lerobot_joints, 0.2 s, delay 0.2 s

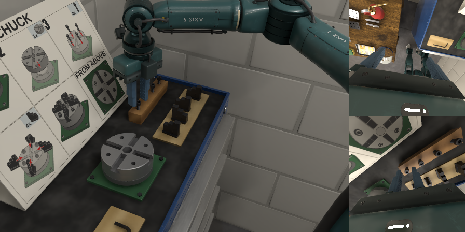R joints 96 46 -97 73 -85 88 -134, 559 -322 63, 1 1 -100, -34 -94 -1, 27. L joints -32 138 50 92 130 -95 37, 435 259 285, 0 0 -100, 0 -100 0, 110. Torso joints 443. Base. Camera 245 276 552, 27 -73 -63, -92 -38 6
{"right_j1.pos": 95.9, "right_j2.pos": 45.9, "right_j3.pos": -97.4, "right_j4.pos": 72.6, "right_j5.pos": -85.1, "right_j6.pos": 87.6, "right_j7.pos": -134.1, "right_grip.pos": 24, "left_j1.pos": -31.7, "left_j2.pos": 138.0, "left_j3.pos": 50.5, "left_j4.pos": 92.1, "left_j5.pos": 129.6, "left_j6.pos": -94.7, "left_j7.pos": 36.8, "left_grip.pos": 100, "t1.pos": 442.9, "forward.pos": 0.0, "left.pos": 0.0, "turn_left.pos": 0.0}

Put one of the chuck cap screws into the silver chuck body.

{"right_j1.pos": 96.2, "right_j2.pos": 45.8, "right_j3.pos": -99.3, "right_j4.pos": 72.6, "right_j5.pos": -84.4, "right_j6.pos": 86.1, "right_j7.pos": -134.1, "right_grip.pos": 24, "left_j1.pos": -31.7, "left_j2.pos": 138.0, "left_j3.pos": 50.5, "left_j4.pos": 92.0, "left_j5.pos": 129.6, "left_j6.pos": -94.7, "left_j7.pos": 36.8, "left_grip.pos": 100, "t1.pos": 442.8, "forward.pos": 0.0, "left.pos": 0.0, "turn_left.pos": 0.0}
